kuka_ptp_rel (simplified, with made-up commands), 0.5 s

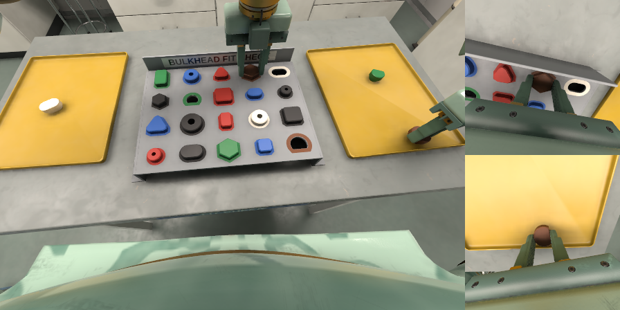R joints 117 94 -100 130 -126 113 -16, 371 -407 29, 1 0 -100, 27 -96 0, 28. L joints 121 -2 -105 72 140 -97 103, 536 -58 59, 0 0 -100, 5 -100 0, 35. Torso joints 199. Base. Head -2 66. Camera 190 -2 358, 41 -2 -91, -4 -100 0

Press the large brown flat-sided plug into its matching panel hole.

R: PTP_REL {A1 -0.04, A2 -0.16, A3 -0.07, A4 -0.11, A5 0.02, A6 -0.08, A7 0.08}
R: GRIP(19.0)
L: PTP_REL {A1 0.03, A2 -0.30, A3 -0.09, A4 -0.57, A5 0.39, A6 -0.46, A7 -0.03}
L: GRIP(49.8)
